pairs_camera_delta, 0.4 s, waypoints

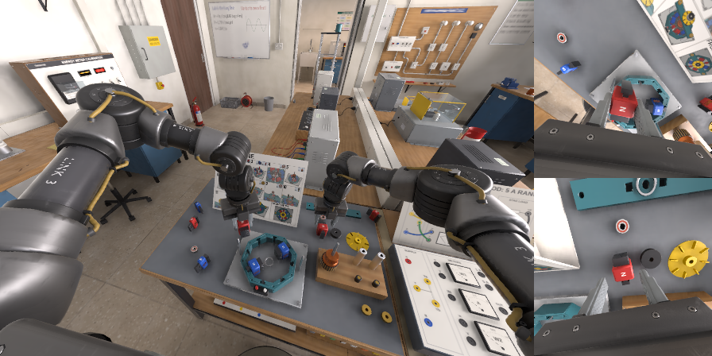R 236 181 730, 0 76 65, 99 8 -9, 56. L -81 156 602, -1 76 65, 95 -21 25, 38. Base. Camera 692, 0 -76 -65

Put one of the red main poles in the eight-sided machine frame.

R: position x=+0 y=+0 z=+0 | L: position x=+59 y=+57 z=+52 rotation rx=+0.2 ry=-7.8 rz=-6.6 grip=-38 | base forward=+0 left=+0 turn_left=+0.0
